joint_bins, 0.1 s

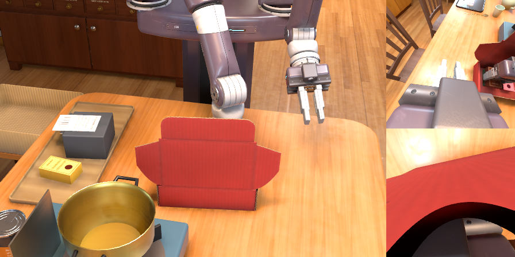R joints -31 74 2 66 -1 38 29, 499 73 56, 0 -1 -100, 5 -100 1, 67. L joints 11 38 23 136 0 -73 -8, 448 267 197, 81 16 -56, 12 -99 -11, 20. Torso joints 747. Base. Camera 1401 120 789, -82 -11 -56, -13 99 -1

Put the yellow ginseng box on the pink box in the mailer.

128 115 129 138 128 131 128 181 128 128 128 128 128 128 128 55 128 128 128 128
